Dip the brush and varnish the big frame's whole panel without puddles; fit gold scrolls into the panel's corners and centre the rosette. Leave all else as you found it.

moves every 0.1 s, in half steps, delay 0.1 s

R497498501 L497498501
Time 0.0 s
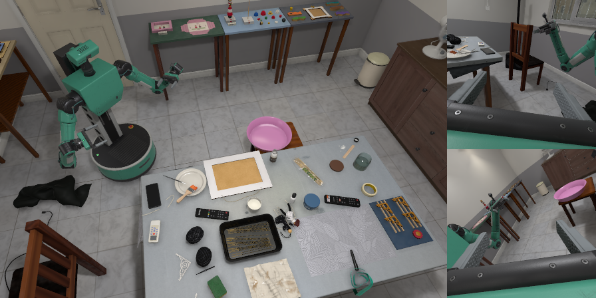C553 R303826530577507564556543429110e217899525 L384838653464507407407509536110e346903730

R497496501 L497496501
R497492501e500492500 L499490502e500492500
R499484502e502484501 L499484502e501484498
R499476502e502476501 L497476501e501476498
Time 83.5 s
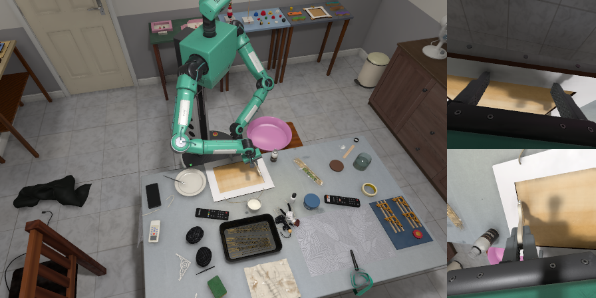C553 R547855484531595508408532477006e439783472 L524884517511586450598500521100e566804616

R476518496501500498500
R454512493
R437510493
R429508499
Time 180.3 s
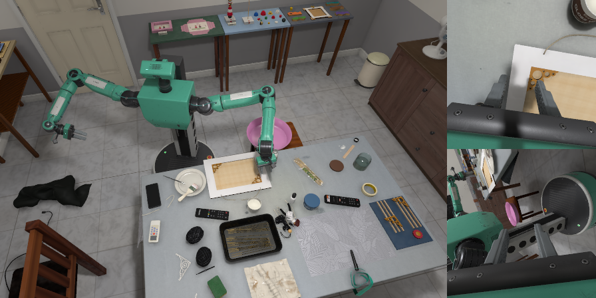C553 R269843535588547497453588501042e250790620 L567857473511598484402508482046e564790574

L607494454480504502500
L607498452480504502500
L609498453480502502500
L607498452480502502500
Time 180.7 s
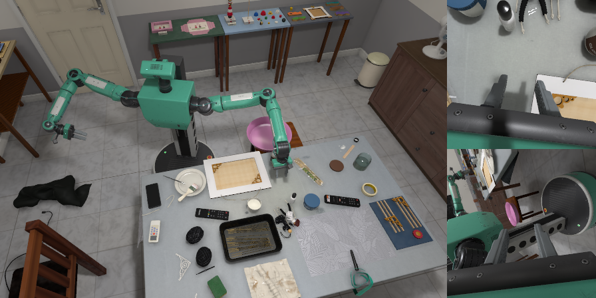C553 R269842535588547497453588501042e250790620 L589856463508595471401504484046e565794569

L609500453481504500500
L607500452479504499500
L602498455481502500500
L582498465485502501500
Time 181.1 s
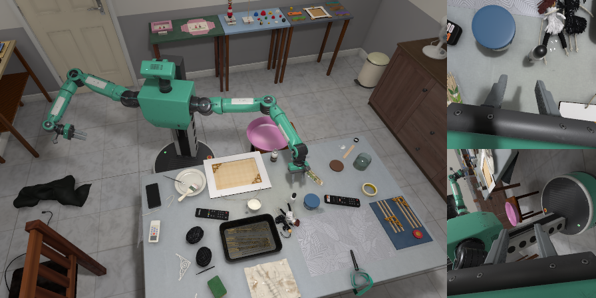C553 R269842535588547497453588501042e250790620 L612856454507590458401501486046e566802559

L555500474489502501500
L527498488
hold
hold
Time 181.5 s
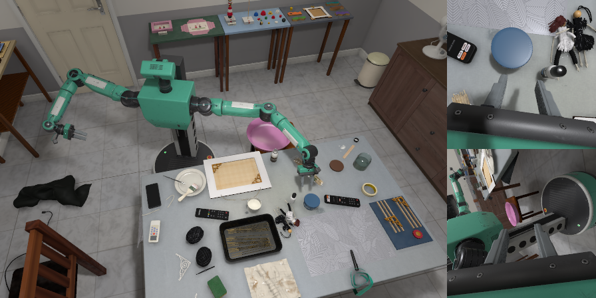C553 R269842535588547497453588501042e250790620 L619856450506588454401499487046e565806553

L499498502
hold
B502504501
B506510502
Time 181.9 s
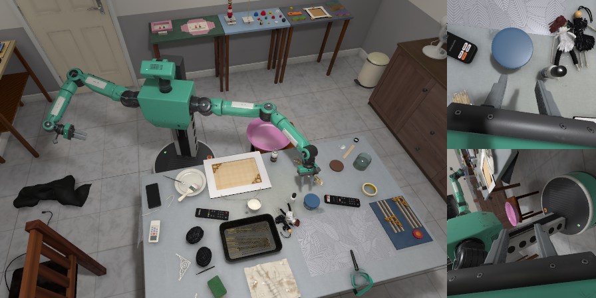C553 R270843535588547497453588501042e251790620 L619856450506588454401500487046e566806553

B511517504
B515524506
B519532508
B523538509
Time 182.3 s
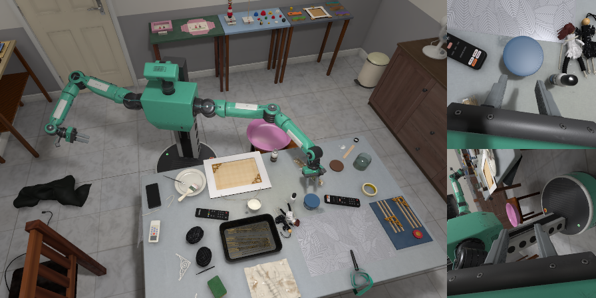C553 R279843525588547498453588500042e259790610 L630855446507588454401500485046e575806548

B527543510
B530548511
B532553512
B534557513
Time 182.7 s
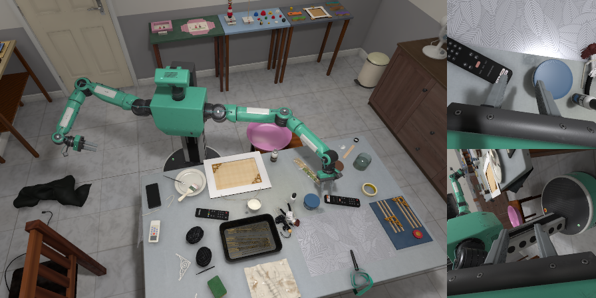C553 R299843506588547501453588499042e276790591 L653856439508588454402500482046e594806539

B536560514
B537562515
B538563515
B538563515
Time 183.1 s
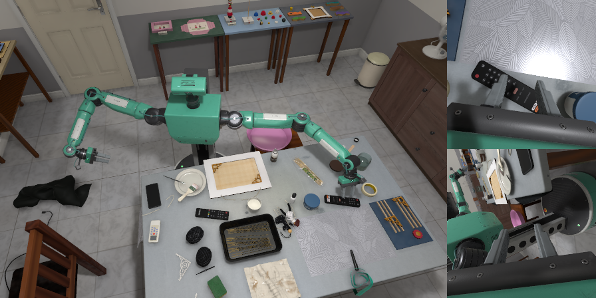C553 R327843483588547505453588497042e300790567 L682856430510589455403500478046e619806528

B538563515
B537561515
B535559514
B533555513
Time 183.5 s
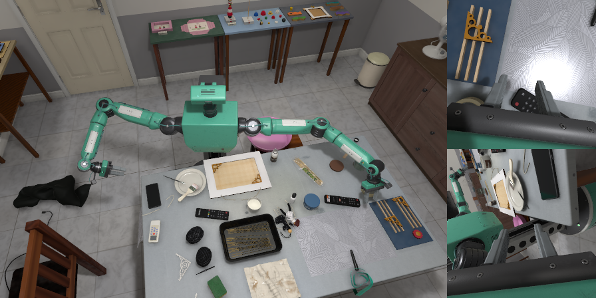C553 R355842461588547509453588495042e324790543 L713856423512589455404500473046e645806518

B531551512
B529546511
B525541510
B521535509
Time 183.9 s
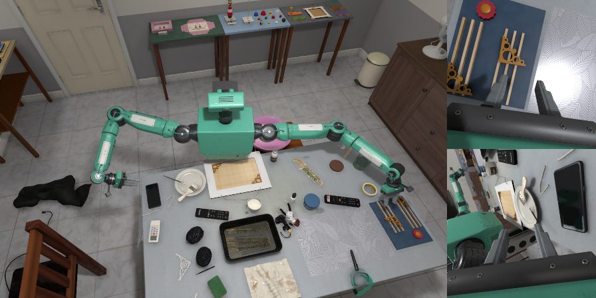C553 R377842444587547512453588494042e344790526 L736856419513589456404500470046e665806512

B517529507
B514522505
B509515503
B505507502
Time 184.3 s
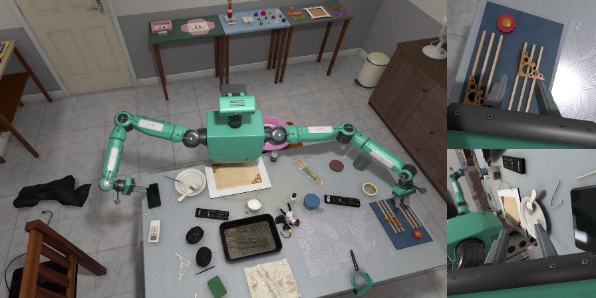C553 R389842436587547513453588493042e354790517 L748856417514589456405500469046e676806509

hold
hold
hold
hold
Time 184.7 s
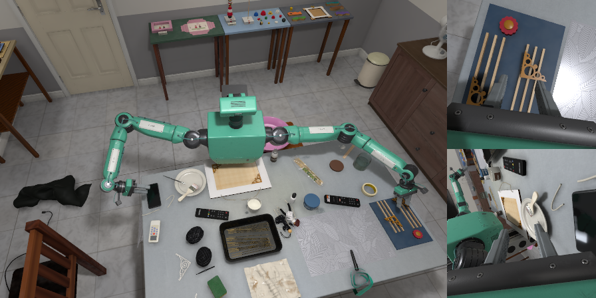C553 R388843436587547513454588493042e354790517 L748855417514588456405500469046e676806508

L499508496500500500506
L497518490
L496532482
L496544473500502500500
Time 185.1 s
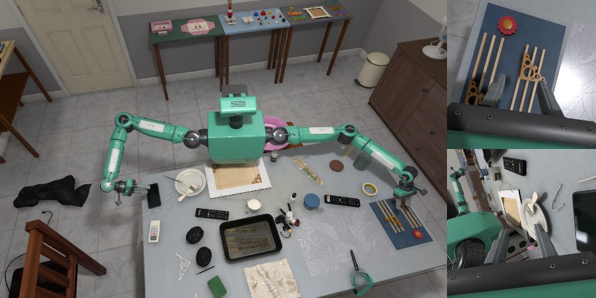C553 R389842436587547513454588493042e354790517 L748859415514588456405500469052e676807506

L495552466
L495554466
L494554468
L494552468498502499500
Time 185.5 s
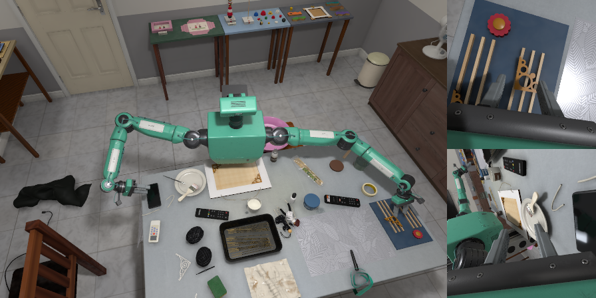C553 R389842436587547513454588493042e354790517 L747871407514589456405500470052e676813499

L495548473
L496542480
L497532490
L499520497
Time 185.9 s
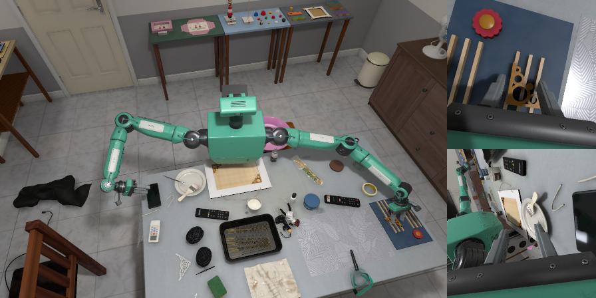C553 R389842436587547513454588493042e354790517 L746881402513588455404499471052e675818493

hold
hold
L499500502
L499500502500500500485
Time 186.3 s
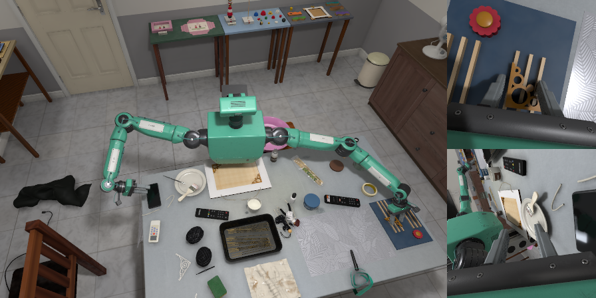C553 R389842436587547513454588493042e354790517 L746881403514588455404500470052e675818493

hold
hold
hold
hold
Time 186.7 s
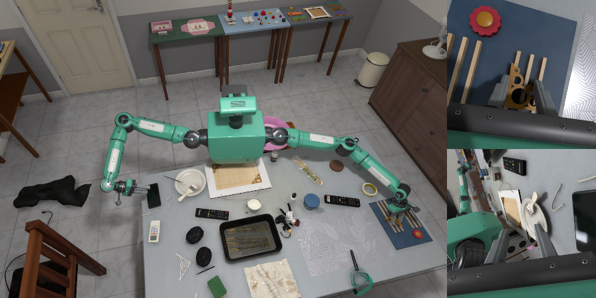C553 R389842436587547513454588493042e354790517 L746881403514588455404500470040e675818493

hold
L499488502
L497472503
L491440508500502500500
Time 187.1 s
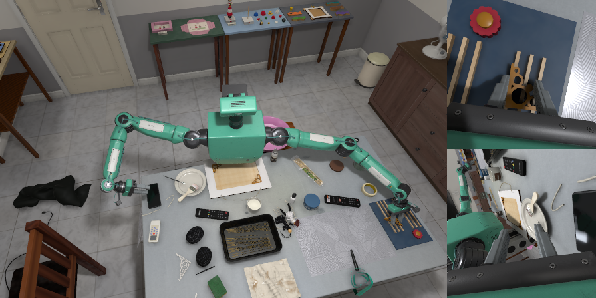C553 R389842436587547513454588493042e354790517 L746879403514588455404500470040e675818494

L484412516500504500500
L478394520500504500500
L475394523500506500500
L468404527500506500500
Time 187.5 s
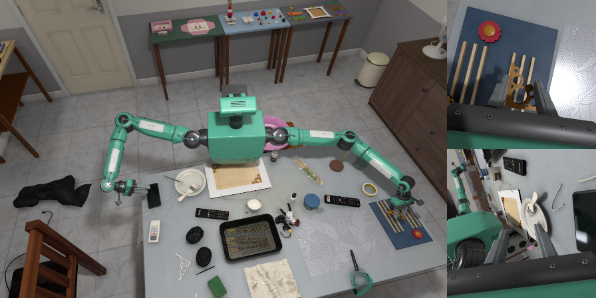C553 R389842436587547513454588493042e354790517 L742860406513588455404500473040e676810503

L459420534500506500500
L445446549500506500500
L430470563499506502500e487442595
L420488572499506502500e481442599
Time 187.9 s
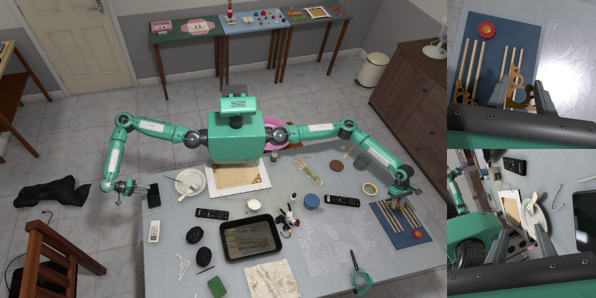C553 R389842436587547513454588493042e354790517 L731848415511588454403501477040e675799519

L415498575499506502500
L415502575499506502500
L419500570499506502500
L437498555
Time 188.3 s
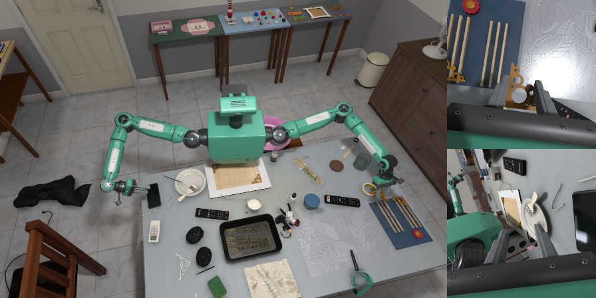C553 R389843436587547513454588493042e354789517 L714848430509588453402500481040e668788538

L457500538
L478502520
hold
hold
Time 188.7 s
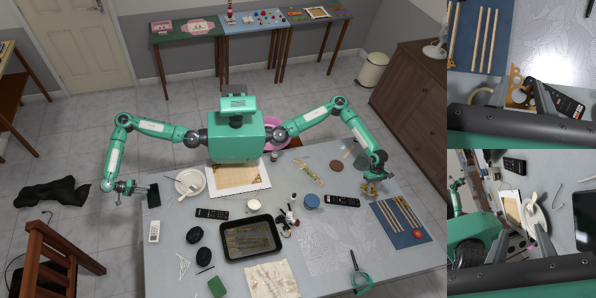C553 R389843436587547513454588493042e354790517 L708848435509588453402500481040e665785544

hold
hold
B498497500
B496492500
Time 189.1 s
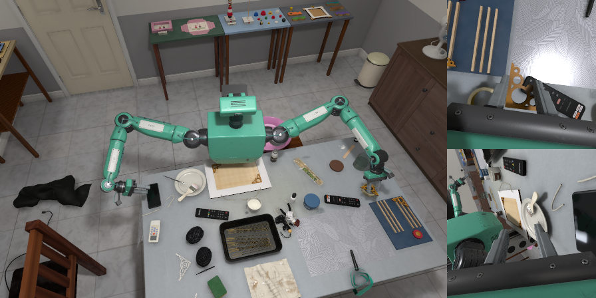C553 R389842436587547513453588493042e354789517 L708848435508588453402500481040e665785544

B492485500
B489479500
B485473499
B482468499
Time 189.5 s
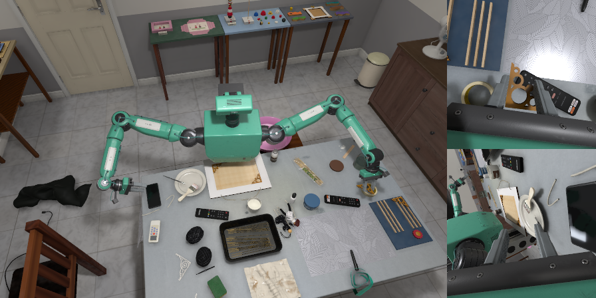C553 R380842440587547513453588493042e346789521 L700848439508588453402500482040e657785548

B480462499
B477457500
B474452499
B472449499
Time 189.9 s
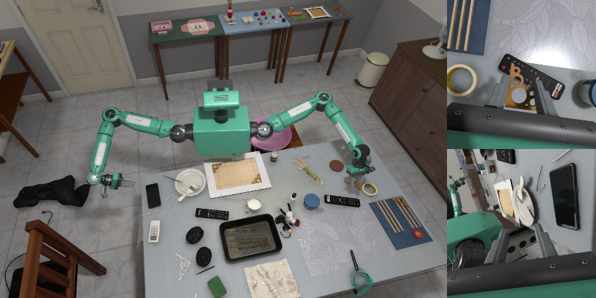C553 R362842449587547513453588493042e328789530 L682848447508588453402499482040e639785556

B470445499
B469441500
B467438499
B466436499
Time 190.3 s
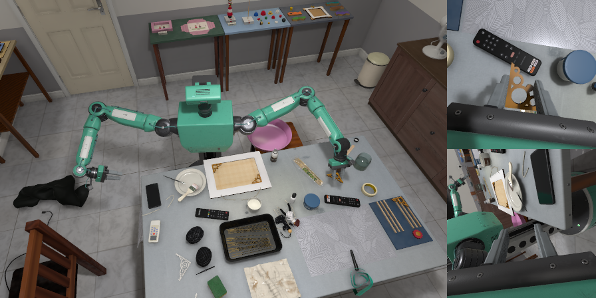C553 R338842462587547513453588493042e303789543 L657848459508588453402500482040e615785568

B464435499
B464434499
B464434499
B464433499
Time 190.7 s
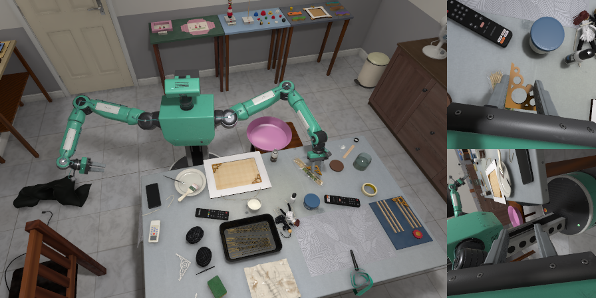C553 R309842477587547512453588493042e275789557 L629848473508588453402500482040e587785582

B464434499
B465435499
B466437499
B467440499
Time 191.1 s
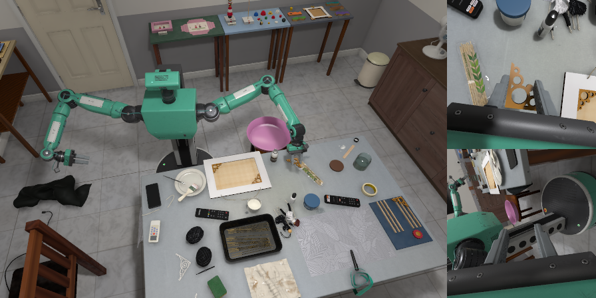C553 R281843491587547512454588493042e248789571 L601848486508588453402500483040e559785595

B469443499
B471446499
B473450499
B475454499
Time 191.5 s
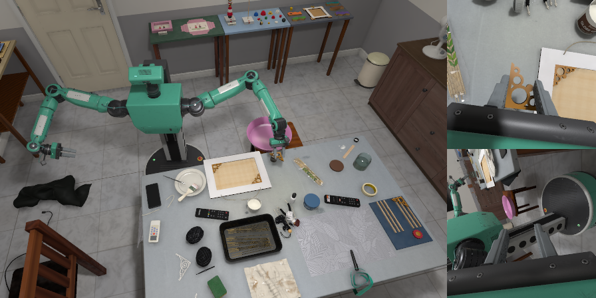C553 R258843503588547512454588493042e225789584 L577848498508588453401500483040e536785607

B478459499
B481464500
B484470500
B487476500
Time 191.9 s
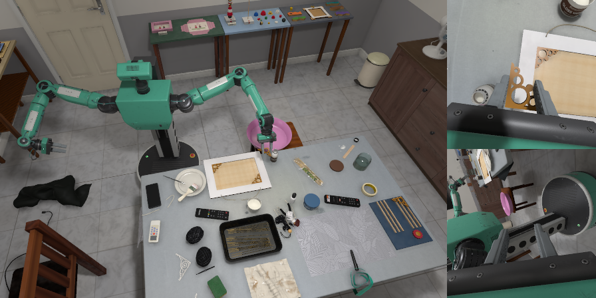C553 R242843511588547512454588493042e209789592 L561848505508588453401500483040e521785614

B490482499
B494488500
B497494500
hold
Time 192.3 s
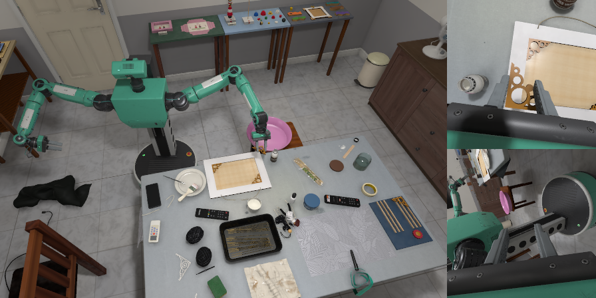C553 R236843514588547512454588493042e203789595 L556848508508588453401500483040e515785617

hold
hold
L499498502500502500500
hold
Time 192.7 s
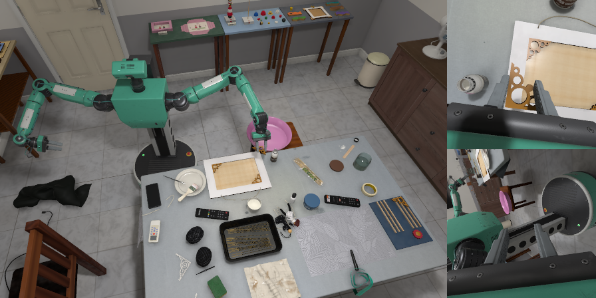C553 R237842514587547512453588493042e203789595 L556848508507588453401500484040e515785617

hold
hold
L495510502
L489524502
